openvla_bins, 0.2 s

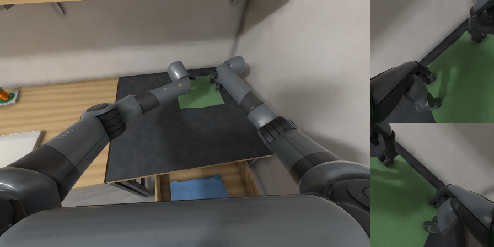R 175 -228 827, 0 54 84, -24 -82 53, 45, tips 16 16 124, 26 78 125, 6 78 124, -13 41 67. L -23 -203 811, 0 54 84, 7 84 -54, 45, tips 17 -16 123, 26 -78 125, 6 -78 124, -13 -40 66. Base. Head -3 57. Camera 1389, 0 -54 -84

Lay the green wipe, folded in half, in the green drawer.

128 129 130 128 128 128 123 129 127 128 128 128 128 128 128 128 128 128 128 128 128 128 128 128 128 123 128 129 128 128 128 128 128 128 128 128 128 128 128 128 128 128 128
